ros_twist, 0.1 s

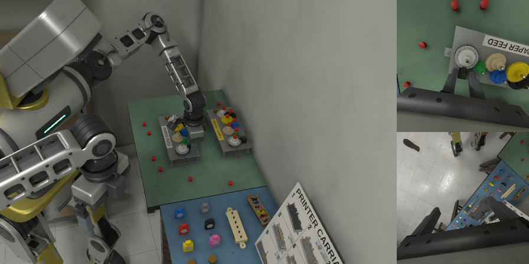R 379 -139 437, 0 0 -100, 0 100 0, 110. L 287 425 58, 0 0 -100, -67 74 0, 27. Base. Camera 733 -484 1129, -30 64 -70, 88 47 5

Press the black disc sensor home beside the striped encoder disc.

right_twist: {linear: {x: 0.000, y: 0.000, z: 0.000}, angular: {x: 0.00, y: 0.00, z: 0.00}}
right_gripper: {position: 0.110}
left_twist: {linear: {x: 0.000, y: 0.000, z: 0.000}, angular: {x: 0.00, y: 0.00, z: 0.00}}
left_gripper: {position: 0.031}
cmd_vel: {linear: {x: 0.000, y: 0.000}, angular: {z: 0.00}}
